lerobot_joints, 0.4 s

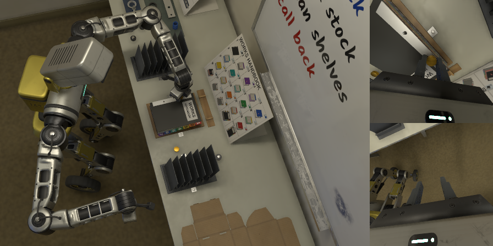R joints 84 86 -75 111 -87 99 6, 355 -414 247, 0 0 -100, 34 -94 0, 44. L joints 79 37 -99 89 81 -74 -157, 473 174 70, 0 0 -100, 51 86 0, 24. Torso joints 397. Base. Camera 501 -643 1916, 1 35 -94, 99 15 6
{"right_j1.pos": 84.4, "right_j2.pos": 86.1, "right_j3.pos": -75.5, "right_j4.pos": 111.4, "right_j5.pos": -87.1, "right_j6.pos": 98.6, "right_j7.pos": 5.8, "right_grip.pos": 40, "left_j1.pos": 78.7, "left_j2.pos": 37.1, "left_j3.pos": -98.8, "left_j4.pos": 89.0, "left_j5.pos": 81.0, "left_j6.pos": -74.4, "left_j7.pos": -156.8, "left_grip.pos": 21, "t1.pos": 397.3, "forward.pos": 0.0, "left.pos": 0.0, "turn_left.pos": 0.0}

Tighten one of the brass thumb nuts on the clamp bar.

{"right_j1.pos": 84.4, "right_j2.pos": 86.1, "right_j3.pos": -75.5, "right_j4.pos": 111.4, "right_j5.pos": -87.1, "right_j6.pos": 98.6, "right_j7.pos": 5.8, "right_grip.pos": 40, "left_j1.pos": 77.6, "left_j2.pos": 37.3, "left_j3.pos": -96.8, "left_j4.pos": 89.1, "left_j5.pos": 80.1, "left_j6.pos": -75.6, "left_j7.pos": -133.9, "left_grip.pos": 31, "t1.pos": 397.5, "forward.pos": -0.1, "left.pos": 0.0, "turn_left.pos": 0.0}
